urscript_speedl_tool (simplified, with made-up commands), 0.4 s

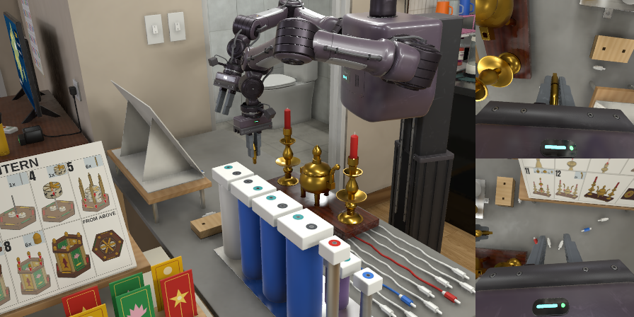R -78 460 1494, -33 91 -27, -64 0 77, 30. L 21 547 1321, 0 100 -2, -87 0 -50, 12. Base. Camera 733, -2 39 92, 100 5 0

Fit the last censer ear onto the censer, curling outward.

right: speedl(in_tool([0.000, 0.000, 0.000, 0.00, 0.00, 0.00]), a=5)
right: rq_move(185)
left: speedl(in_tool([0.103, -0.214, 0.001, 0.00, -0.03, -0.02]), a=5)
left: rq_move(254)
set_base([0.000, 0.000, 0.000])
